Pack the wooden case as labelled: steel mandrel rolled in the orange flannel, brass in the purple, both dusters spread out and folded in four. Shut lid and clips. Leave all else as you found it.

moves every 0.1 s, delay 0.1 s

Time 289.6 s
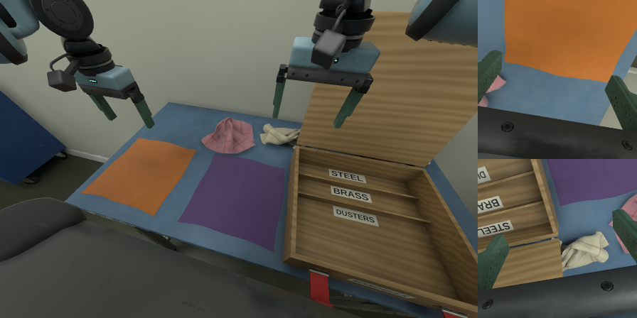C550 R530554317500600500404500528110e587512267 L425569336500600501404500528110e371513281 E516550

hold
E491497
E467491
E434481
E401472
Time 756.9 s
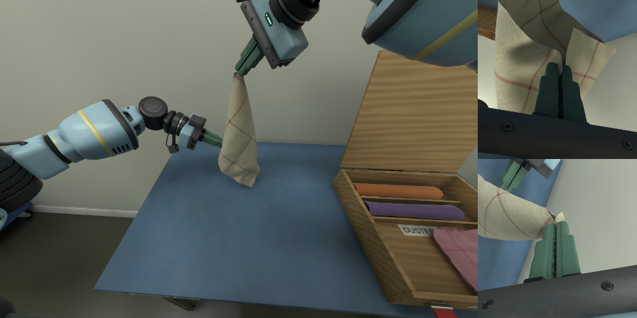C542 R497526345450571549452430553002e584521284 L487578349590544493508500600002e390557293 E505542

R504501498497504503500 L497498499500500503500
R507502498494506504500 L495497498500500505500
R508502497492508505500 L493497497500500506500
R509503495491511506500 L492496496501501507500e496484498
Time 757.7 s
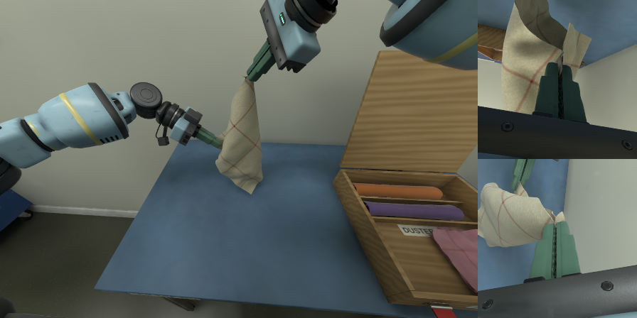C542 R504529341451574546480440577002e590522282 L481575346580560494508500600002e387547292 E505542

R509504493489512506500 L495494494501500508500
R509504492490512505500 L495494493501500508500
R510503492490513505500 L495494492500500507500
R509503492489513505500 L496493492500500507500
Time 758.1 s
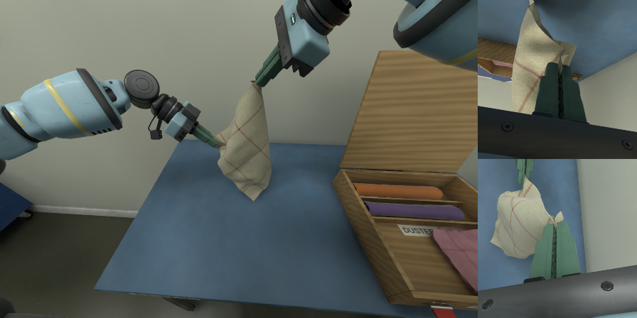C542 R508530338453577543501452588002e593522280 L479573343572569494508500600002e387542291 E505542

R509504491489513505500 L496493491501501507500
R509504491490513505500 L497493490501501507500
R509504490490512505500 L496493491500500507500
R508504490489512506500 L497493490500500507500
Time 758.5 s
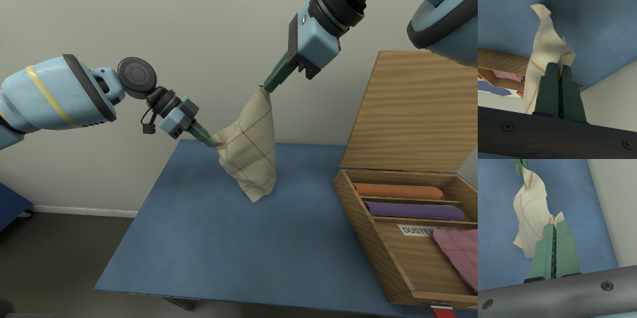C542 R512532334455580539521467592002e596522279 L477570339565576495508500600002e386537290 E505542

R507504490489513506500 L497493490500500507500e501484497
R507504490489513505500 L497493490501500507500e501484497
R507504489489512505500 L497492489501500507500
R508504489490513504500 L498492489500501507500
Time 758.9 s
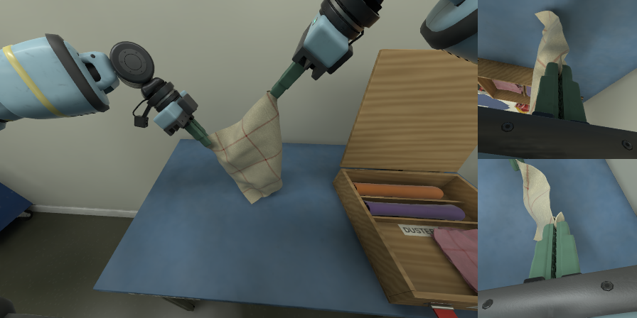C542 R515533330455582535539483591002e598523278 L476567335557582496508500600002e386532288 E505542

R508505489490513503500 L498493490500500507500
R508504489490514502500 L498492489500500507500
R508505489489514502500 L498491488501500507500
R507506488489514502500 L499492488501500507500
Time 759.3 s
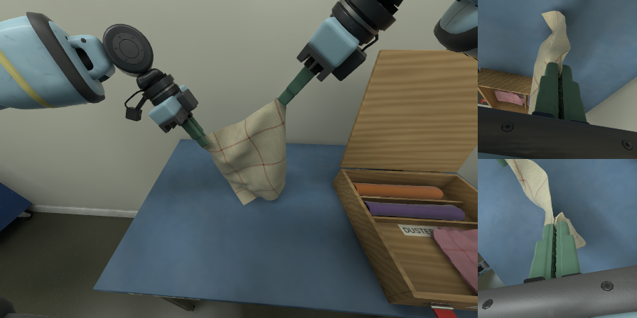C542 R518535325458585531557498582002e601522276 L475563330548587496508500600002e387527288 E505542

R507506488490513502500 L500492488500500507500
R507506487490513501500 L500491487500500507500
R507505488490514502500e506496494 L500491487500501507500
R506505487490514502500e506494493 L500491487500501506500
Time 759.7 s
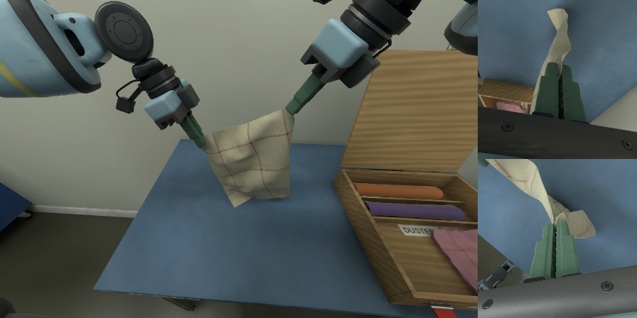C542 R522539319462589525574514566002e604521273 L475559324537593497508500600002e389521287 E505542

R506505487490514502500e505497495 L501491487500500506500
R506506487489514502500 L500491487501500507500
R505506487490513501500 L500491487501500507500
R505506487491514500500 L500491487500500507500e507485496
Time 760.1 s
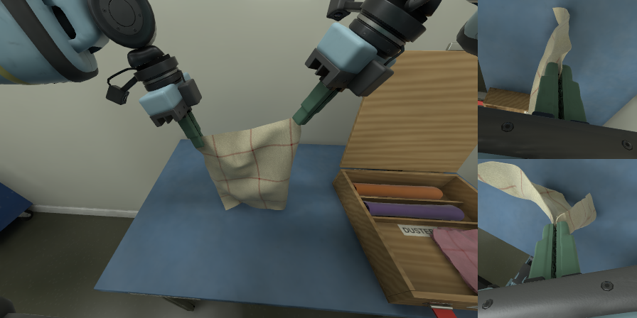C542 R524541314463591519584523549002e606521271 L475556319529596498508500600002e391517286 E505542

R504506488491515498500 L501491486500500507500
R504506487492515498500 L501491486500500506500
R504506487492515498500 L501492486500500506500e507494501
R505507487492515498500 L501492486500500506500e507498503
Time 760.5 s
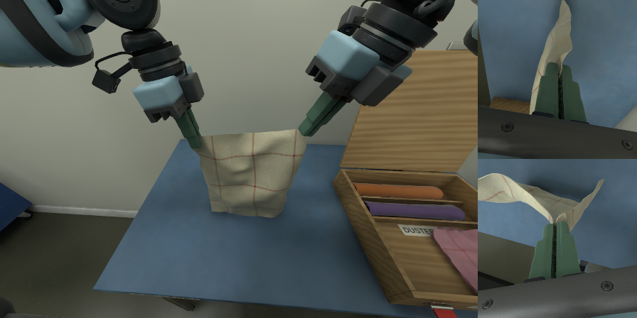C542 R526544308470594515594526523002e607519270 L475552313519598498508500600002e395511285 E505542

R504507487492515497500 L502492486501500507500e509495502
R503506487492514497500 L502492487501500506500
R502505489493512498500 L501492488500501505500
R501505491495509499500 L501494491500500504500
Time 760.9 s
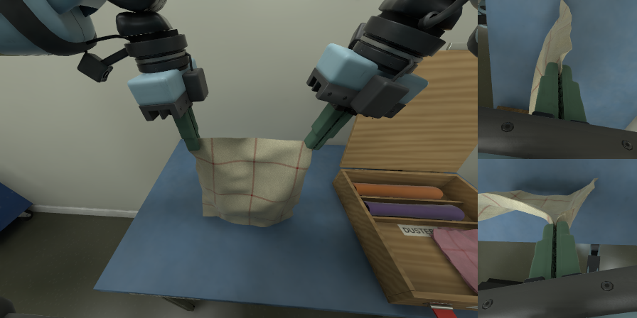C542 R527546303475596510597525502002e607517269 L476549307511599500508500600002e397509285 E505542

R501503494497507499500 L501497494500500503500
L501498497
R500500499499501500500 L500499499
hold
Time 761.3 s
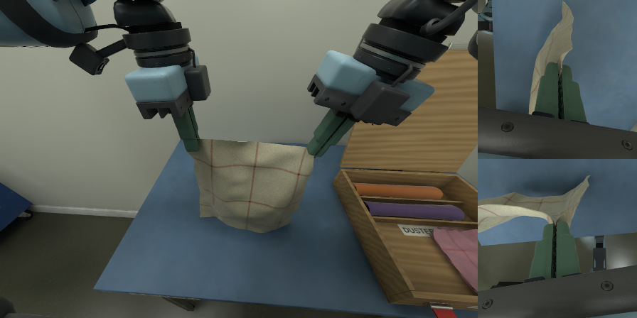C542 R528547301477597508597523493002e607517268 L476548305507600499508500600002e399507285 E505542

hold
hold
hold
hold
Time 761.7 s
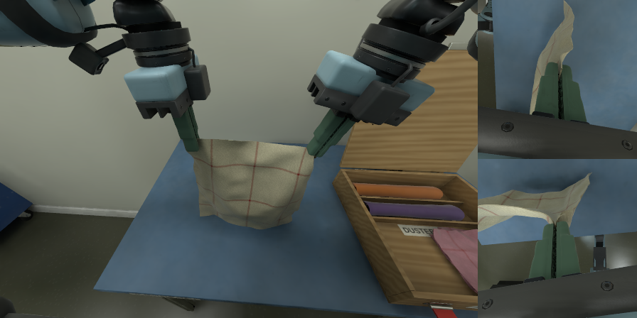C542 R528547301477597508597524493002e607517268 L476548305507600499508500600002e399507285 E505542

hold
hold
hold
hold
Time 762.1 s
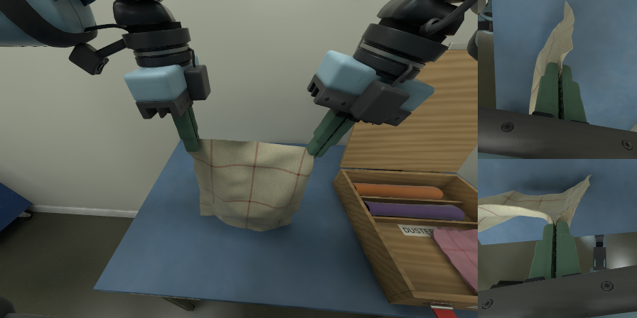C542 R528547301477597508597524493002e607517268 L476548305507600499508500600002e399507285 E505542

hold
hold
hold
hold
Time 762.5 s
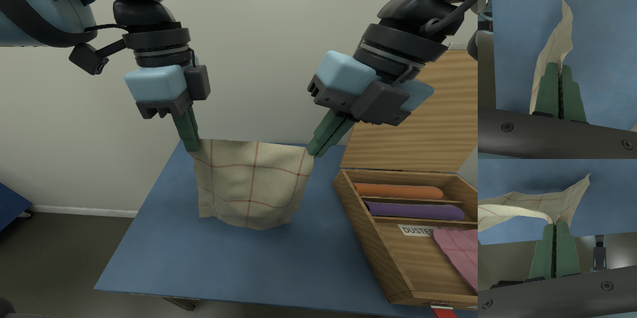C542 R528547301477597508597524493002e607517268 L476548305507600499508500600002e399507285 E505542

hold
hold
hold
R501501496 L500500496
R501501492 L501501492e499503501
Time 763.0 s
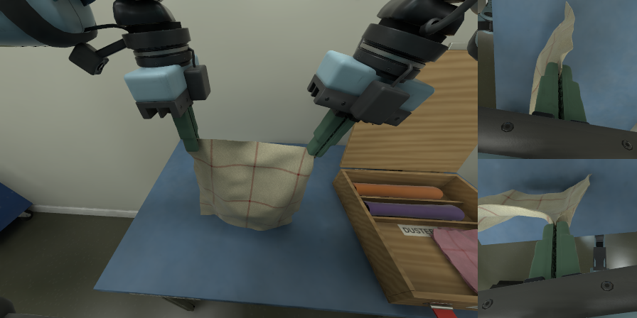C542 R528548301477597508597523493002e608517268 L476548305507600499508500600002e399507285 E505542

R501502490500500499500 L501502489e499505503
R502505490 L501504490e499507504
R502509495499500499500 L501507495
R502514501499500498500 L501512501
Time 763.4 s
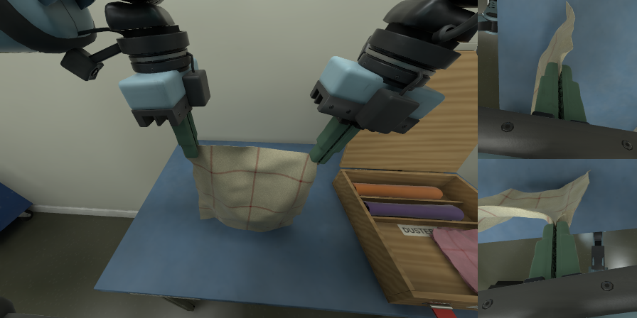C542 R528549297478597508597523493002e609517267 L476549301507600500508500600002e399508286 E505542

R502517507499500498500 L500516507
R502520512499501498500e497505505 L499520512
R502522517499501498500e495506507 L500522517500500501500
R502523522500500497500e494508509 L501523522
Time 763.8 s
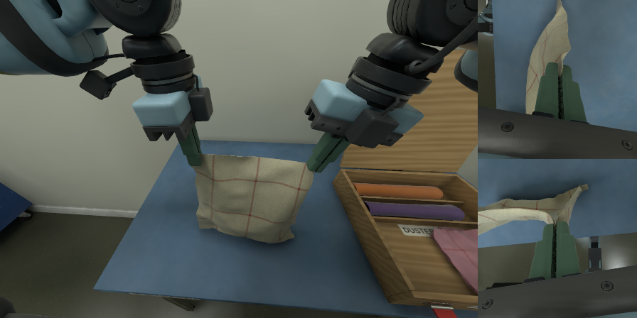C542 R529557300481598506598519492002e608520269 L476556305507600499508500600002e399513288 E505542

R503523525500500497500 L501523525
R504524527 L501524527
R504524527500500498500 L501524527
R503524526499500497500 L502524526e507512508
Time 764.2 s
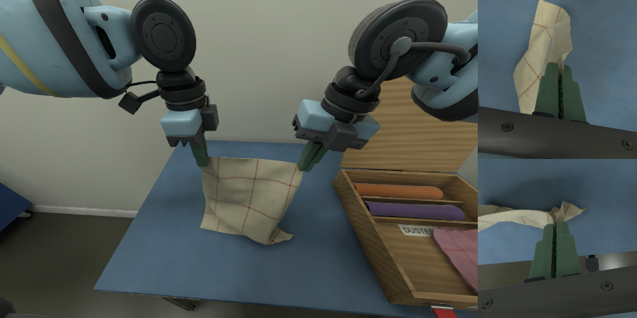C542 R530566310484599505598517492002e606524273 L477565314506600499508501600002e401518291 E505542

R502524526 L502524526e508509507
R502525526500500498500 L502525526
R503525526500500497500 L501525526
R503525525 L501526525
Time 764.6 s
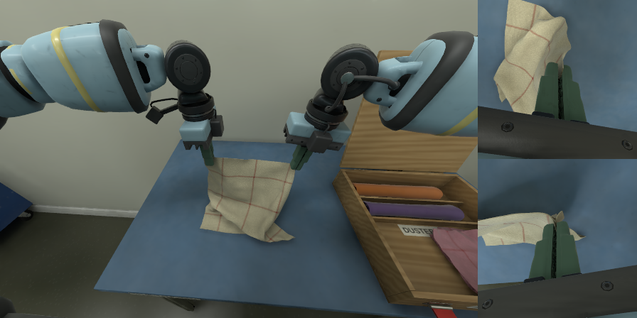C542 R531576321487599504599513492002e602529278 L478576326506600499508501600002e404523295 E505542

R502524525500500498500 L502525525
R502525524499500497500 L502524524501500501500
R502524524499500497500 L502524523
R502524524500500497500 L501524522
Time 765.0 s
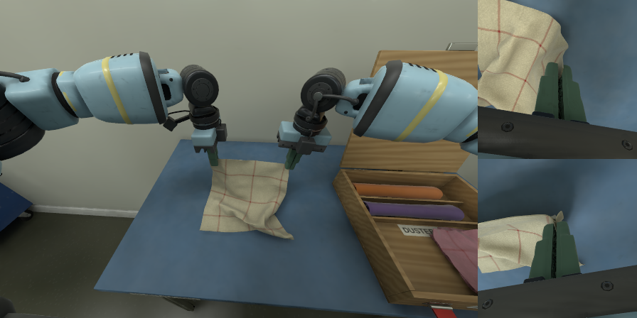C542 R532587332491600502599509492002e596535282 L479586337506600499508500600002e409530299 E505542

R502524524 L501524522e513512506
R502524524500501498500 L501522521
R503523523499501497500 L502520520
R502520522500500497500 L502519520
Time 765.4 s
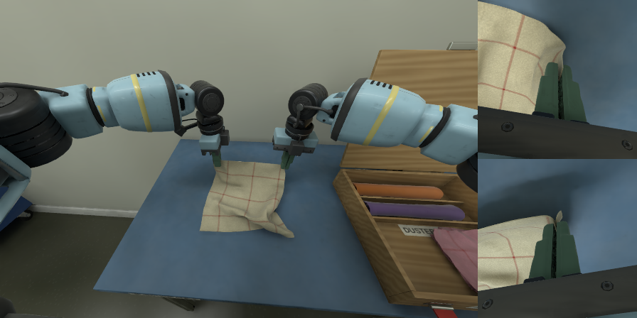C542 R533599344495600501599506492002e586541288 L479597347506600499508500600002e416537302 E505542

R502519520500500498500 L501518519
R502518519500500498500 L501517517
R501517518500500498500 L502515516
R501515517 L502513515
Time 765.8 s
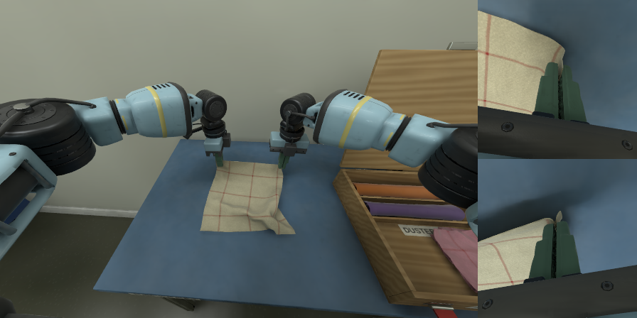C542 R534607353498600500600502492002e578546291 L480605355506600499508500600002e422543303 E505542

R501513516500500499500 L501511514
R501510514500500499500 L501509512
R501508511 L500506510
R501506508 L500505508500500501500
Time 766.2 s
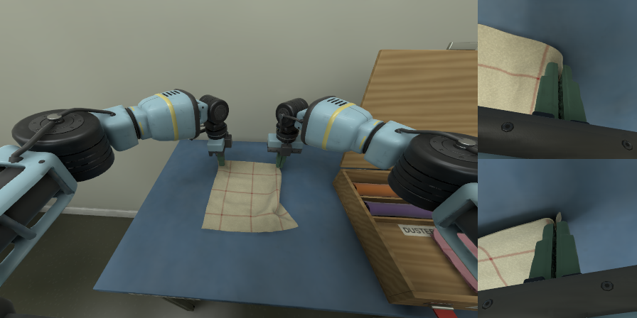C542 R534612359499600500600501492002e571549292 L481609361506600499508500600002e426546304 E505542

R501504506500500499500 L500503506
R501503504 L501502503
R500501502 L500501502
hold
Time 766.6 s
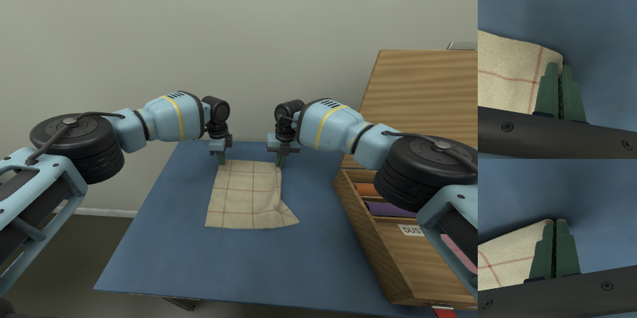C542 R535614362500600499600500492002e567551293 L481611363505600499508500600002e430548304 E505542

hold
hold
R500503500
R500506500
R500506500
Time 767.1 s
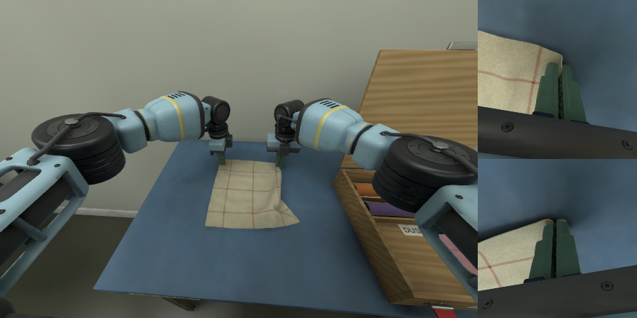C542 R535614362500600500600500492002e567551293 L481611364505600499508500600002e430548304 E505542

R501505500500500500510 L500500500500500500510
R502505500500500500508 L500500501
R504503500500500500511 L500501503500500500517
R506503500 L501502505
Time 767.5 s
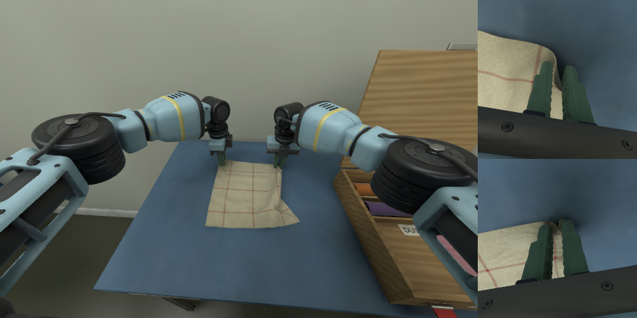C542 R535616362500600500600500492009e567552293 L481611364505600500508500600012e430548304 E505542

R507503500500500500514 L501503507500500500510
R507503500 L501503507
R507503499500500500506 L500503507500500500506
R506503499 L501503507
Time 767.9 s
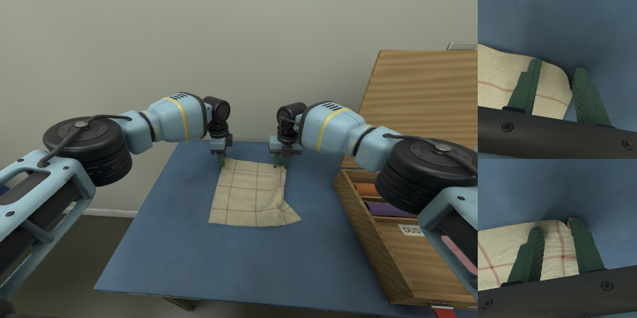C542 R537616362499600500600501492030e569552293 L481612366505600499508500600034e433549304 E505542

R505503500 L501503506
R503503500 L501501505
R502503500 L500500504
hold
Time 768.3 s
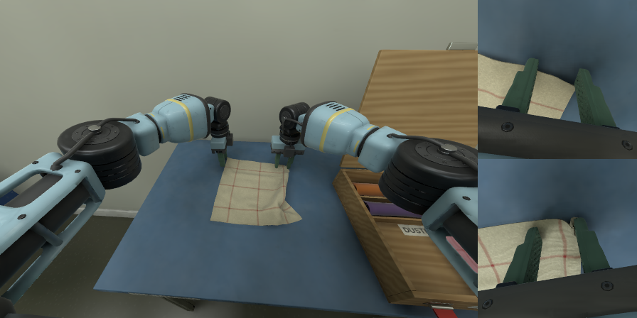C542 R539616362499600500600501492035e570552292 L481613369505600499508500600040e438551304 E505542

R501503500500500500503
hold
hold
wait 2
L503498498500500501509
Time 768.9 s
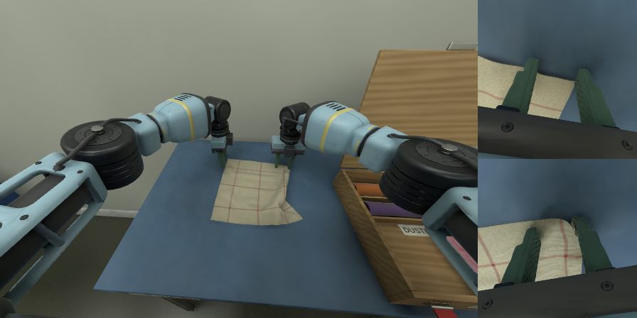C542 R539616362500600500600500492038e570552292 L481613369505600499508500600040e438551304 E505542

L507496494500501502525
L511495490500502503500e503490500
L515495487500502504523
L521496481
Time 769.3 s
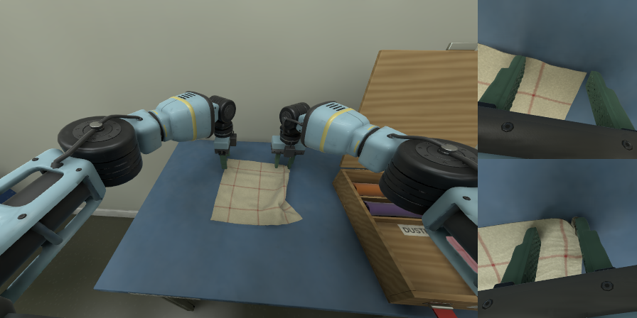C542 R539616362500600500600500491038e570552292 L484611366502600500510500600072e439549304 E505542

L524500475500502501520
L523501476
L521503479500502500505
L516505485
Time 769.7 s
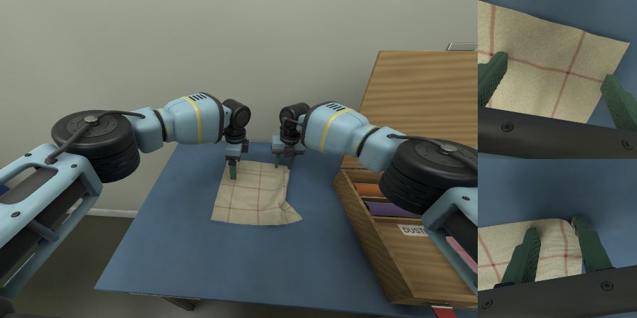C542 R539616362500600500600500491038e570552293 L494611356500600500512500599101e438546304 E505542

L510507491
L504507496
L501507499
L500507500
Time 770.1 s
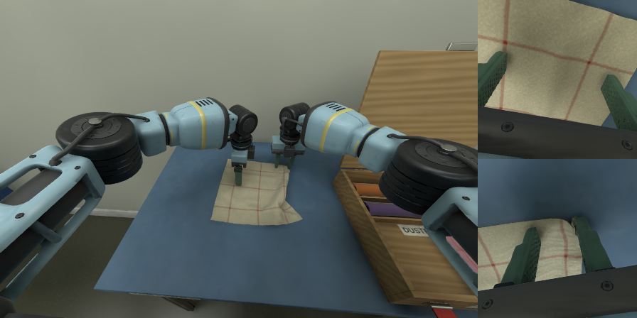C542 R539616362500600500600500491038e570552292 L498614352500600500513500599101e439547304 E505542

L500507500
L500505500
L500504500
hold
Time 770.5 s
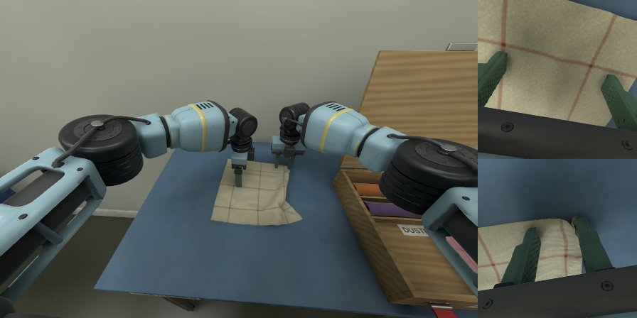C542 R539616362500600500600500491038e570552293 L498615352500600500513500599101e439548304 E505542

L500504500
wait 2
R501503500500500502500 L499504500
R501502500500500504500 L497504501
R501502500500500504500 L494504501
L492504501
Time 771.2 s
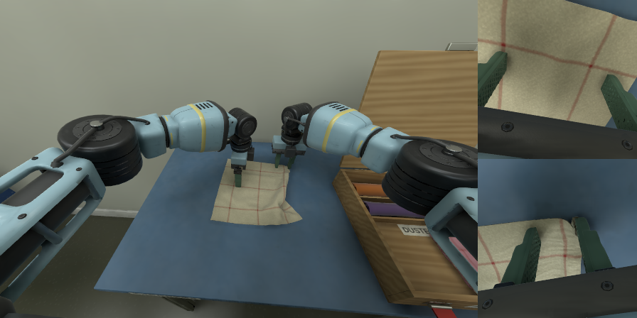C542 R539616362496600500600504491038e572552292 L497615353500600501513499599101e438548304 E505542

L491504500
L490504500
L490504501e493498500
L491504501e495497500
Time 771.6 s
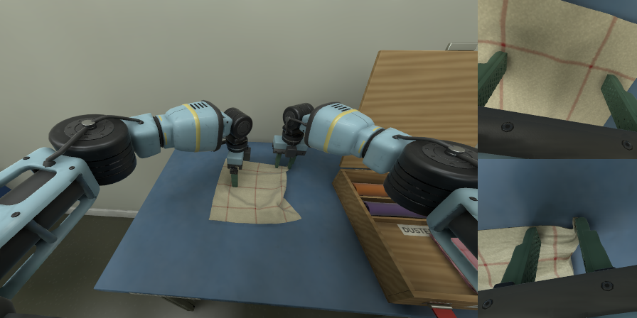C542 R539616362495600500600505491038e573552292 L494615353501600500514499599101e435548304 E505542

L492504501
L493504501
hold
hold
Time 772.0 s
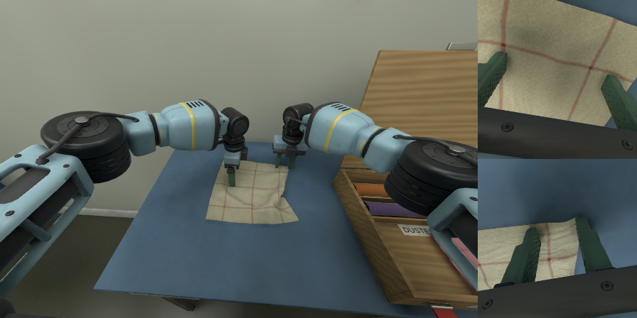C542 R539616362495600500600505491038e573552292 L492615353500600500514500599101e434547305 E505542

hold
R500499500
R500496500
R499491500
R499487500500499500500
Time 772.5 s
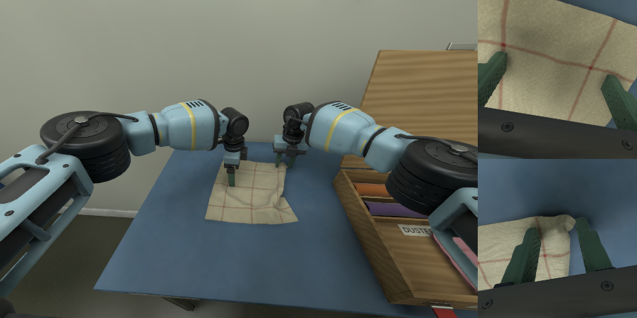C542 R539615361495600500600505491039e573552292 L492615353500600500513500599101e434547304 E505542

R500485498500494499500 L497504500
R501484494500489499500 L496504500
R501484487500486498500 L495504500
R502485480500484498500e522484494 L493504500
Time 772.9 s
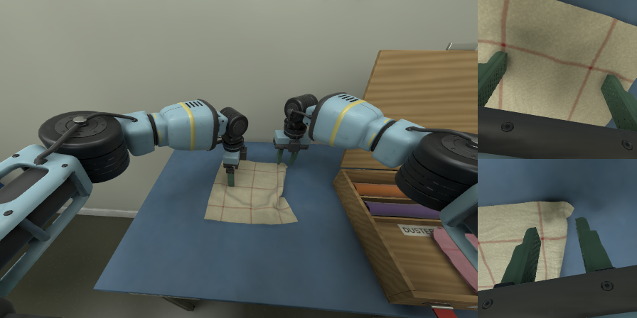C542 R539608359497600500600503503039e575548292 L491615353500600500513500599101e433547304 E505542

R502489476500482498500 L492504499499499500500
R501491477499482498500 L491504499
R499495479499483499500 L490504500499498501500
R498496482500483500500 L489504500
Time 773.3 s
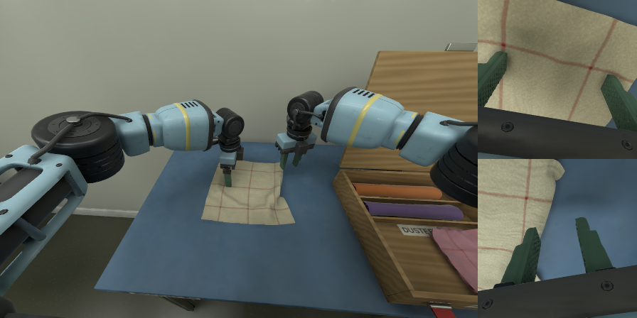C542 R540603350500600500596500529039e584543289 L489616353501600500512500599101e430547305 E505542

R498498483499483500500 L489504500
R497497483499483500500 L489504500499499500497
R496497483499483500500 L490504500499498500490
R497498483500483500500 L491504499
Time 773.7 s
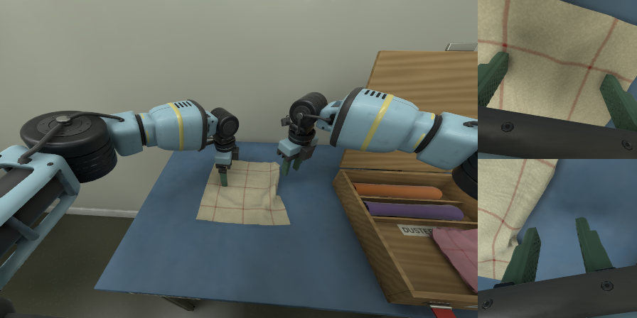C542 R539602342500600500585500552039e590542286 L485616353501600500510499599092e427547304 E505542

R497499484500483500500 L491504500499499501509
R496499484499483500500 L492504500
R495499486499484500500 L494504500
R495499488500486500500 L496504500499499500500
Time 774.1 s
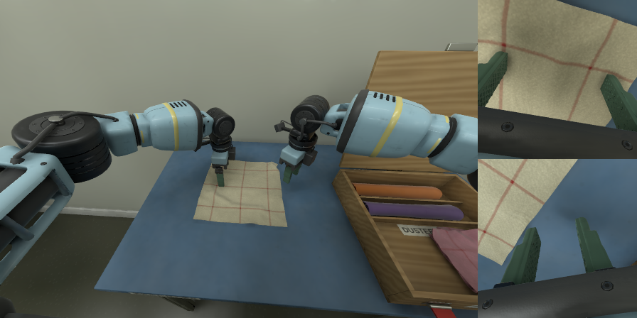C542 R537601334500600500569500573039e594541285 L482616353500600500509499600100e424546304 E505542

R496500491500489500500
R497500493499492500500 L498504499
R499501496499496500500
hold
